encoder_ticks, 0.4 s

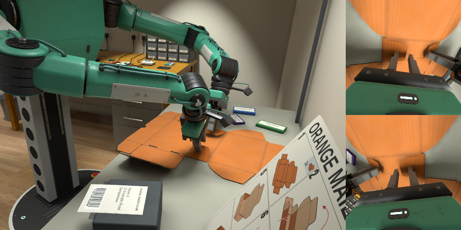R joints 77 13 -92 65 101 -64 36, 678 43 828, -7 41 -91, 16 -89 -42, 27. L joints 70 41 -83 87 91 -62 51, 656 161 829, 7 -42 -90, 16 -89 43, 28. Torso joints 616. Base. Camera 1009 -572 1213, -53 75 -39, 81 59 3
2925,2199,999,2789,3192,1322,2463,27,2842,2514,1106,3036,3081,1339,2629,28,616,0,0,2048

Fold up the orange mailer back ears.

2997,2219,979,2830,3201,1265,2507,28,2913,2539,1097,3074,3092,1258,2665,29,616,0,0,2048
